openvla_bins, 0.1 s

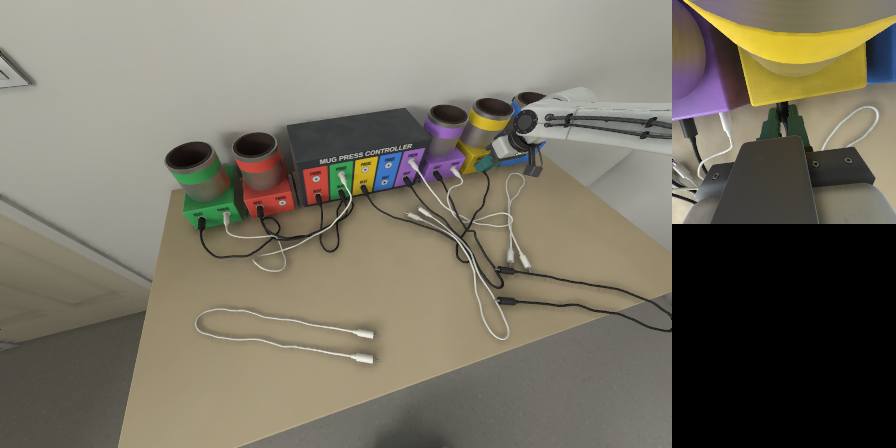R 445 -173 676, -10 26 96, 96 -21 16, 15. Base. Head -14 54. Camera 498, 0 -58 -81

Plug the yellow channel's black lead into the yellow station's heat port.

127 124 130 128 128 128 21 128 128 128 128 128
